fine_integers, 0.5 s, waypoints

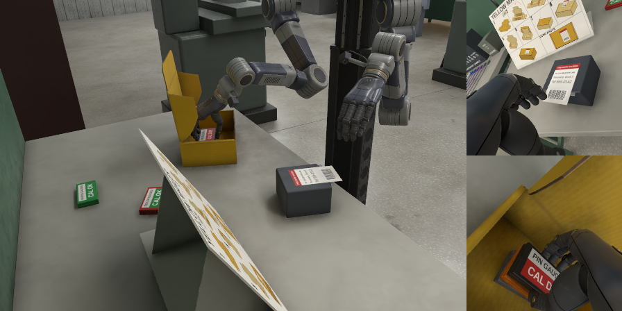R 495 -198 853, -13 -13 -98, 68 -73 0, 49, tips 15 20 124, 21 83 125, 4 84 125, -13 79 120, -28 81 109. L 422 252 952, 17 0 -99, -99 0 -17, 74, tips 15 -2 125, 21 -92 126, 4 -92 125, -13 -92 121, -27 -93 108. Base. Camera 1299 652 1380, -65 -60 -46, -66 75 -6
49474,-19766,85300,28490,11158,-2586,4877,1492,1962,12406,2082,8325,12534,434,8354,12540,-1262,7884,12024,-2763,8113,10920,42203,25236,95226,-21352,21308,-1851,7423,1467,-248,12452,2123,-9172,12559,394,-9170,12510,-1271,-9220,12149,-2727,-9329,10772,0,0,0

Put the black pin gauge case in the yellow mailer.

49445,-19721,85029,28538,11191,-2535,5669,1473,1612,12407,2078,8629,12541,432,8769,12564,-1262,8223,12087,-2764,8472,10921,42229,25213,95202,-21344,21306,-1820,7438,1472,-315,12449,2118,-9137,12556,396,-9189,12511,-1265,-9179,12146,-2732,-9285,10764,-11,6,0
